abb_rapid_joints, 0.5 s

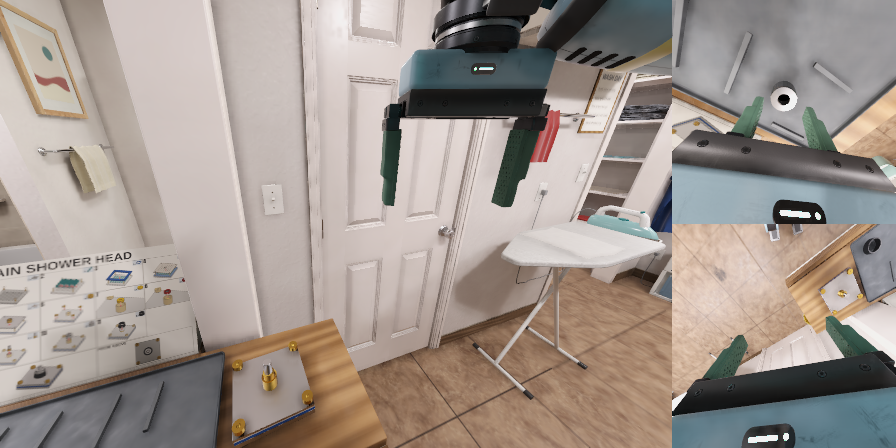R joints 154 21 -87 76 -52 115 -115, 418 -107 487, 0 0 -100, 0 100 0, 110. L joints 90 92 -79 72 93 -80 21, 344 720 69, 0 1 -100, -66 75 0, 56. Torso joints 450. Base. Camera 180 3 544, 93 3 -36, 3 -100 0
T_ROB_R: MoveAbsJ [154.5,20.8,-87.2,76.2,-52.3,114.9,-114.9], vmax, fine, tool0;
T_ROB_R: g_MoveTo 110.0;
T_ROB_L: MoveAbsJ [90.0,91.6,-78.8,71.6,93.4,-80.5,21.3], vmax, fine, tool0;
T_ROB_L: g_MoveTo 55.7;
Set_torso [450.4];
Set_base [0.0,0.0,0.0];

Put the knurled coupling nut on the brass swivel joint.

T_ROB_L: MoveAbsJ [88.6,91.2,-79.8,71.5,94.1,-78.2,21.5], vmax, fine, tool0;
Set_base [0.0,0.1,0.0];
